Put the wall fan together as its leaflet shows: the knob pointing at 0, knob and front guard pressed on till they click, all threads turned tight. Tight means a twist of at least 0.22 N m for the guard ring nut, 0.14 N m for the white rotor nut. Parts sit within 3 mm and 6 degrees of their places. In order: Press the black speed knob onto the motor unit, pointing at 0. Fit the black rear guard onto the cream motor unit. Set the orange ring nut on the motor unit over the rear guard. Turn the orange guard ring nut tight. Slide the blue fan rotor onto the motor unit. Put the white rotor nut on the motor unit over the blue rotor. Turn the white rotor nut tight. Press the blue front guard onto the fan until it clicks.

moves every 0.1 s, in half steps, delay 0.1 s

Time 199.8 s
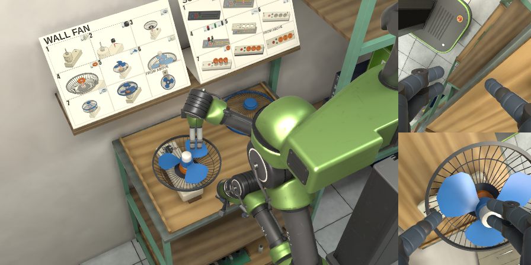C550 R490810506496600493506493400058t500462645i512537646m488537646e572778472 L521837451519598511415511552051t500535646i512466647m488466646e561787358

R588542607493512516500
R588550607495510516500
R588556603497510518500
R588558599499510518500
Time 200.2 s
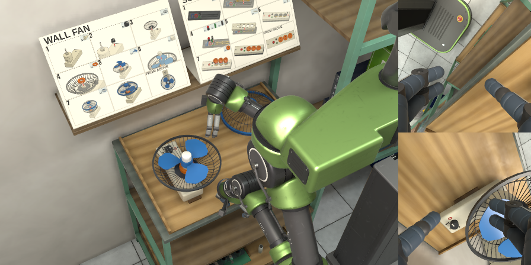C550 R504818524487598488501488401061t500460645i512539646m488539647e585787480 L521837451519598511415511552051t500535646i512466647m488466646e562787358

R589558597501510518500
R589558597503510518500
R587558597503510520500
R587556595503510520500
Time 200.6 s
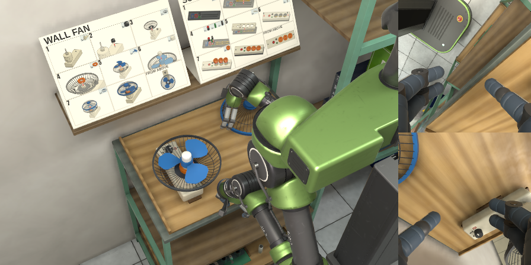C550 R519828541475596489496488401061t500460645i512539646m488539647e599794483 L521837451519598511415511552051t500535646i512466647m488466646e562787358

R587554595503510520500
R589552595505510520500
R589552593507510522500
R587548591507512522500
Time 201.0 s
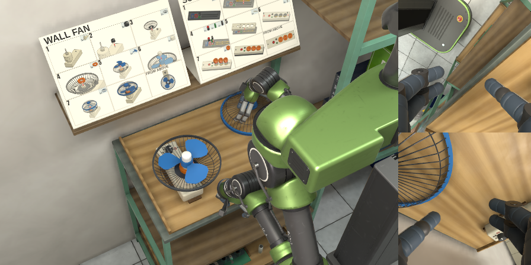C550 R533838558463593493492489401061t500460645i512539646m488539647e611798484 L522837451519598510415511552051t500535646i512466647m488466646e562787358

R582544581507512520500
R570536570505512516500
R557530555505510514500
R544522543503508510500
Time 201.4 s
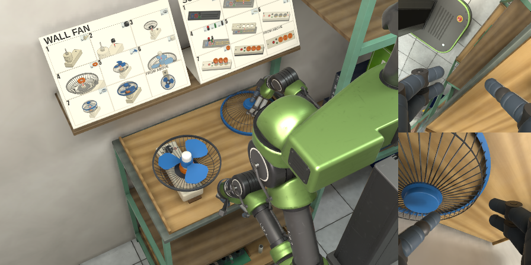C550 R546845572452588498486490401061t500460645i512539646m488539647e619800484 L522837451519598510415511552051t500535646i512466647m488466646e562787358

R530514528504506508500
R521508517
hold
hold
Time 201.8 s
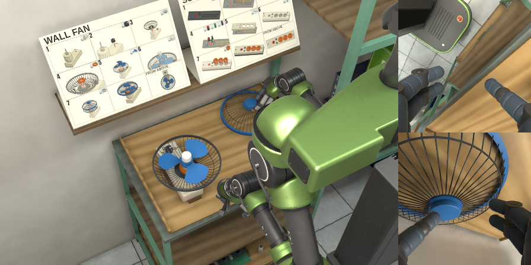C550 R552848577448585501483491402061t500460645i512539646m488539647e621800485 L522837451519598510415511552051t500535646i512466647m488466646e562787358

hold
R500498498500502500500
hold
R500498500
R498500504
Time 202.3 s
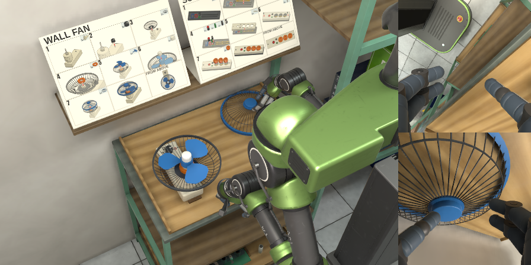C550 R552848577448585502483491402061t500460645i512539646m488539647e621800485 L522837451519598510415511552051t500535646i512466647m488466646e562787358

R493502510
R489502517
R485504525
R482504529
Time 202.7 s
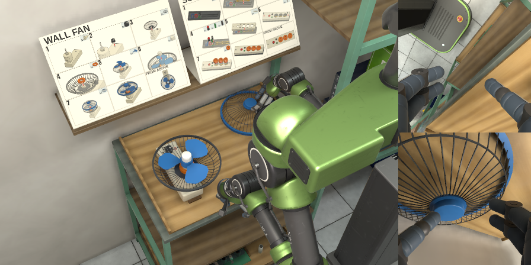C550 R551848579448585502482491402061t500460645i512539646m488539647e620799487 L522837451519598510415511552051t500535646i512466647m488466646e562787358

R482508527
R487514523
R491518518
R495518512
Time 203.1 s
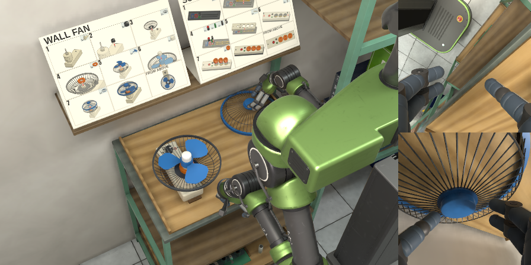C550 R548850584448585502482491402061t500460645i512539646m488539647e617797492 L522837451519598510415511552051t500535646i512466647m488466646e562787358

R498512508t500505500i500495500m500495500
hold
R500502500t500501500i500499500m500499500
Rt500509499i500493499m500493499
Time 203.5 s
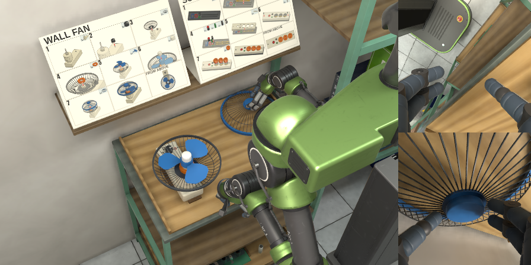C550 R547853586448585502482491402055t500463645i512536646m488536647e616796494 L522837451519598510415511552051t500535646i512466647m488466646e562787358

R500498496t500502500i500498500m500498500
R501498490500498498500t500511499i500491499m500491499
R501500482500496494500t500497501i500501501m500501501
R500500472501494488500m500502500
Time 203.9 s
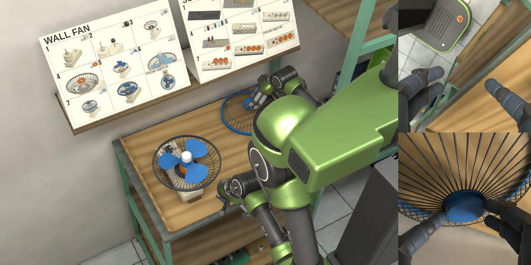C550 R547853586448585502482491402047t500468645i512532646m488532646e616796494 L522837451519598510415511552051t500535646i512466647m488466646e562787358

R498500462499492480500t500495501
R497500454499490474500i500502500
R497500450500490466500
R497500450500490460500
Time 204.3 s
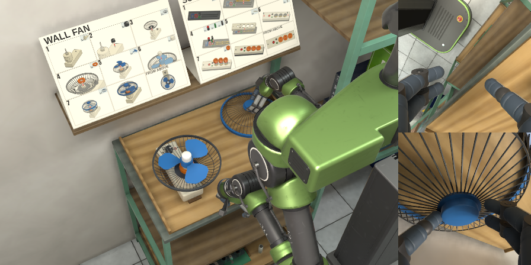C550 R547853580457590500486493401053t500463646i512533647m488533647e615797491 L522837451519598510415511552051t500535646i512466647m488466646e562787358

R495500450501490456500t500503499
R495500452503490454500t500504499
R495500456505490454500t500505499
R496498464504492462500
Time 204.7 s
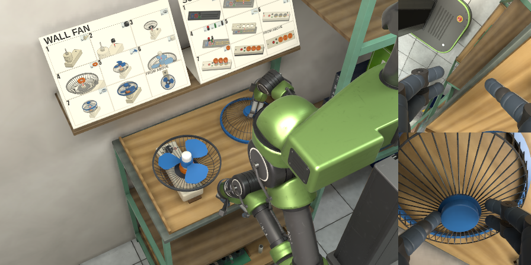C550 R547853572480598499491497400054t500463645i512534647m488534646e611796489 L522837451519598510415511552051t500535646i512466647m488466646e562787358

R497498474502494472500t500501500i500495500m500495500
R499498486t500498500
R500498494500500494500i500495500m500495500
Ri500495500m500495500
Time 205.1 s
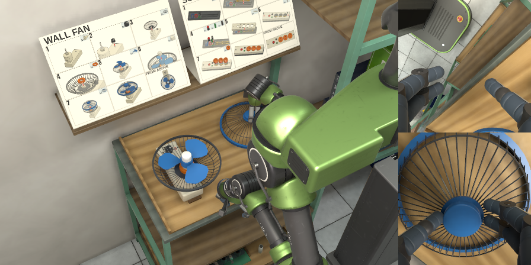C550 R546853567499600500494500400049t500464645i512531647m488531647e607795489 L521837451519598510415511552051t500535646i512466647m488466646e562787358

Ri500495500m500495500
Ri500495500m500495500
Ri500495500m500495500
Ri500495500m500501500
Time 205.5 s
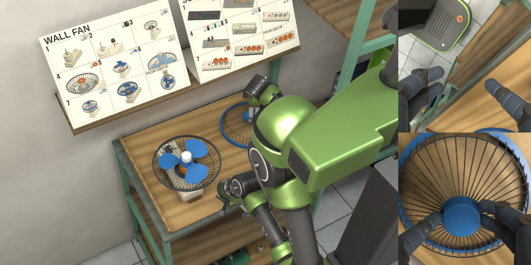C550 R546853567500600500494500400046t500463645i512526647m488526647e606795489 L522837451519598510415511552051t500535646i512466647m488466646e562787358

Ri500495500m500501500
Ri500495500
Rt500506499i500495498m500494498
Rt500517496i500487495m500486496
Rt500527493i500480492m500480494
Rt500527492i500479491m500480493
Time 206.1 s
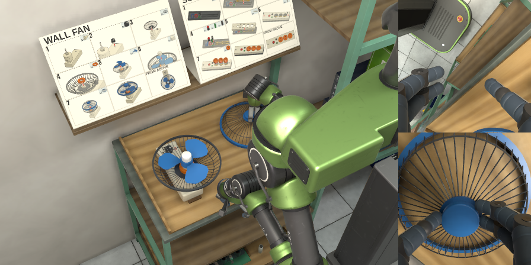C550 R546854567500600500494500400042t500464645i512521647m488524646e606795489 L522837451519598510415511552051t500535646i512466647m488466646e562787358

Rt500527492i500478491m500479493
hold
Rm500478493
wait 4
R500500498
R498500498
hold
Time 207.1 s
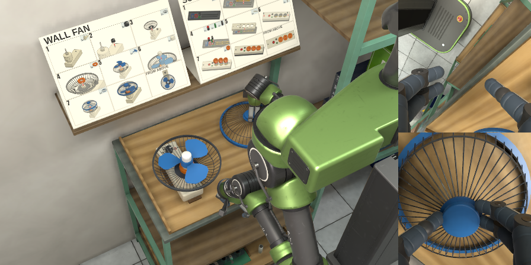C550 R546853567500600499494499400040t500466644i512521647m488525646e606795489 L522837451519598510415511552051t500535646i512466647m488466646e562787358

hold
hold
R504492494
R505482488
R499462474502504502500
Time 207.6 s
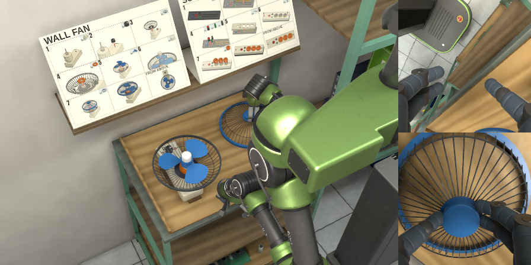C550 R546853567500600499494499400040t500466644i512521647m488525646e606795489 L522837451519598510415511552051t500535646i512466647m488466646e562787358

R490440459502510504500
R477418443500516506500
R468404430498520508500
R460398424495520510500
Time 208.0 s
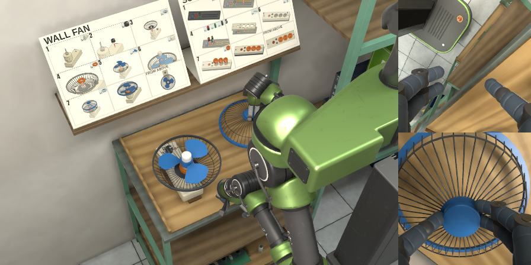C550 R544845561498600500489500401040t500466644i512522647m488525647e607796486 L522837451519598510415511552051t500535646i512466647m488466646e562787358

R456396423493520510500
R452396425491516510500
R452398431489512509500
R451408437489506509500
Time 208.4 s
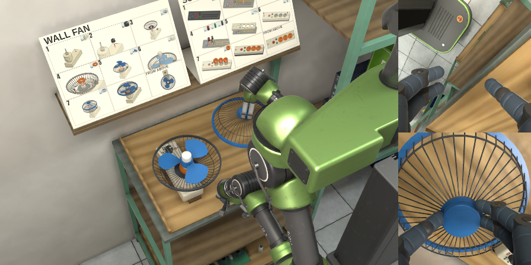C550 R538830550493600498479497402040t500466644i512522647m488525647e604796483 L522837451519598510415511552051t500535646i512466647m488466646e562787358

R453418445490502507500
R455430449492496506500
R453438451494494504500t500525493i500476490
R447444445496488502500
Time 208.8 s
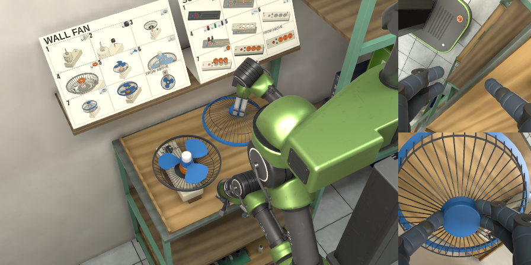C550 R528813539487599493476490403040t500466644i512522647m488525647e597793484 L521837451519598510415511552051t500535646i512466647m488466646e562787358

R438448436498484500500
R428452426500478500500
R423456417500472498500
R421460413502470498500
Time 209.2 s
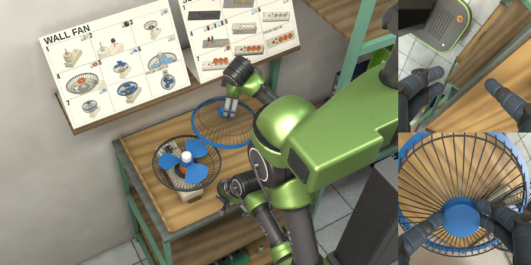C550 R518804528488599490485488402040t500466644i512522647m488525647e589789483 L521837451519598510415511552051t500535646i512466647m488466646e562787358

R421466411504468496500
R421472409508464494500
R419476405510460495500
R416480399512456493500
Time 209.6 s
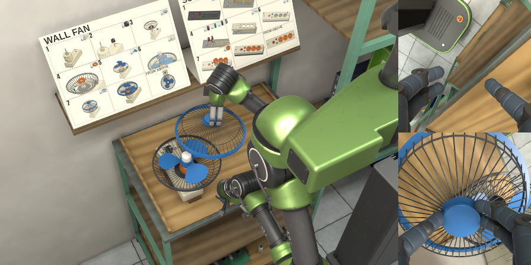C550 R503799513492599490503491400040t500466644i512522647m488525647e580784478 L521837451519598510415511552051t500535646i512466647m488466646e562787358

R416488395512454493500m500477491
R427502406512460493500
R442520425510468495500
R467540454506480498500
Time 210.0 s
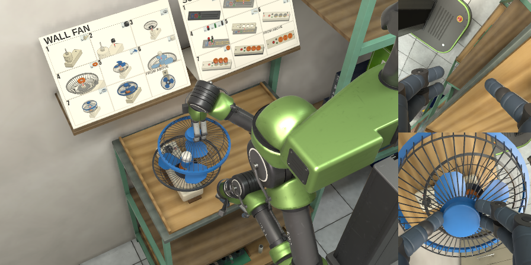C550 R490797499498600496526496404040t500466644i512522647m488525647e571778469 L521837451519598510415511552051t500535646i512466647m488466646e562787358

R487552477
R500548494500496502500
R504536500
R502518500
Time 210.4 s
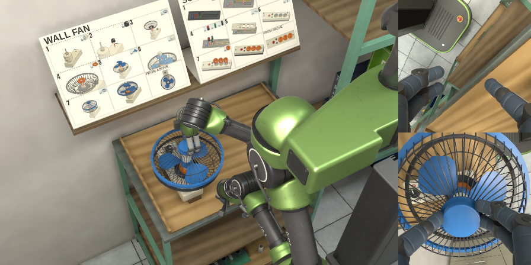C550 R484805491501600499537499407040t500466644i512522647m488525647e571778466 L521837451519598510415511552051t500535646i512466647m488466646e561787358

hold
R502500498
hold
hold
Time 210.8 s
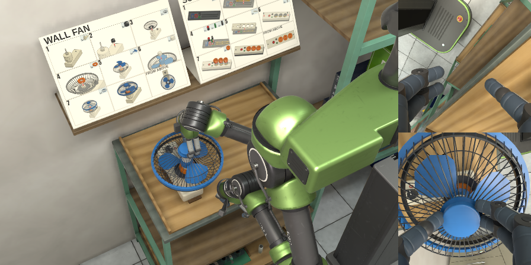C550 R484807491500600499538499407040t500466644i512522647m488525647e572779466 L521837451519598510415511552051t500535646i512466647m488466646e562787358

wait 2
R504496500
R506496500
Rt500524494
hold
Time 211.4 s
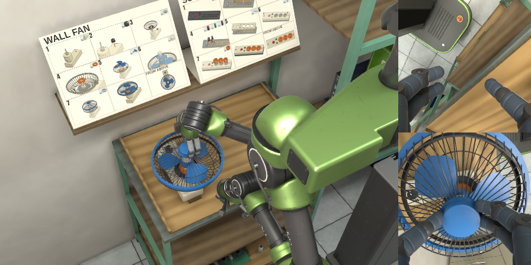C550 R484807491500600499538499407040t500466644i512522647m488525647e572779466 L521837451519598510415511552051t500535646i512466647m488466646e562787358

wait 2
R500500502498500500500
R500502504494500502500
R500504504
R502506502
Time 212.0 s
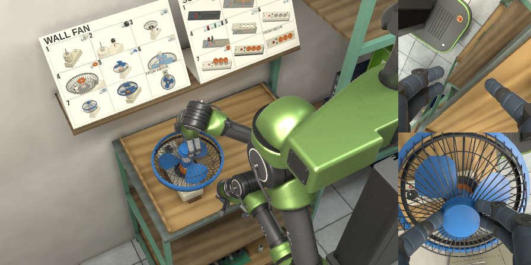C550 R484808491500600498538498407040t500466644i512522647m488525647e572779466 L521837451519598510415511552051t500535646i512466647m488466646e562787358

R502510500
R502510500
R502510498
R502510498
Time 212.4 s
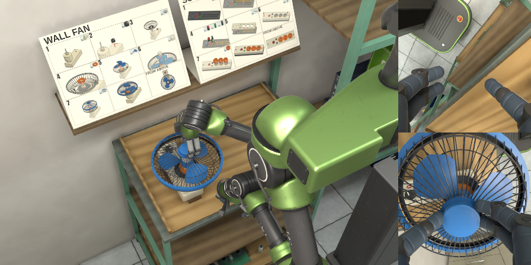C550 R484809492500600496538497407040t500466644i512521647m488525647e572779467 L521837451519598510415511552051t500535646i512466647m488466646e562787358

hold
hold
R504498500
hold
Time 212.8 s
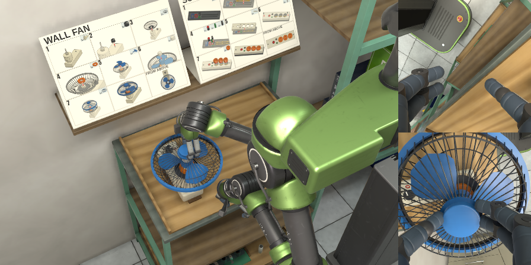C550 R484811491500600496538497407039t500466644i512521647m488524646e572779467 L521837451519598511415511552051t500535646i512466647m488466646e562787358

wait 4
R504504500t500527493i500474489m500475490
R504512500t500529492i500473488m500474490
R504520500m500473489
R504526500t500529491
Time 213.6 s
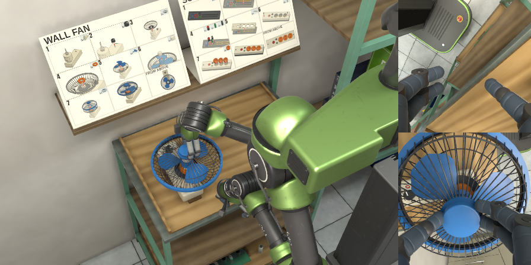C550 R484811491500600497538497407039t500466644i512521647m488524646e572779467 L521837451519598511415511552051t500535646i512466647m488466646e561787358

R504532500
R504538502t500531489i500475489m500475491
R504538502
hold
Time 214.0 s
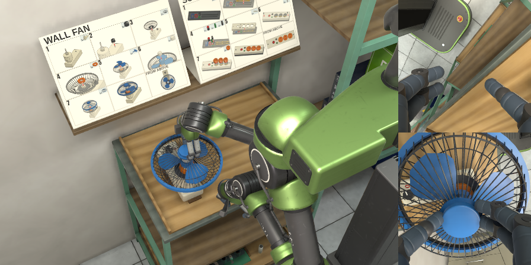C550 R484811491499600496538497407039t500466644i512521647m488524646e572779467 L522837451519598511415511552051t500535646i512466647m488466646e562787358

hold
R504526500
R504514500
R504502500
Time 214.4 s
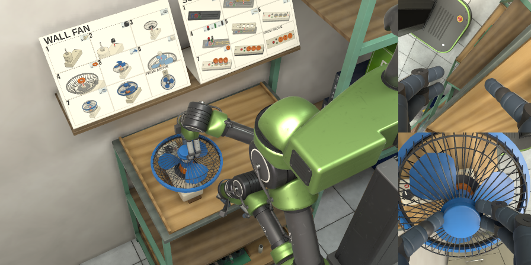C550 R484811491499600496538497407039t500467644i512522646m488524645e572779467 L522837451519598511415511552051t500535646i512466647m488466646e562787358

R504492500
R504490500
hold
hold
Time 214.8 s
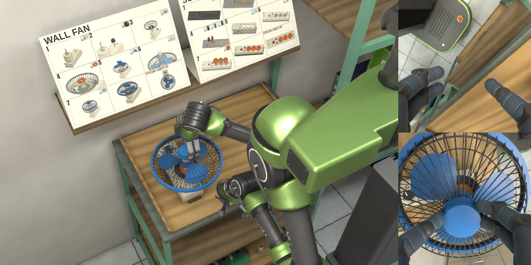C550 R484811492500600496538496407039t500467643i512522647m488525646e572779467 L521837451519598510415511552051t500535646i512466647m488466646e562787358

hold
hold
R504492498
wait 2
R504494498
R504498498t500522494i500480493m500480494
Rt500508499i500493498m500493499
Rt500499500i500501500m500501500
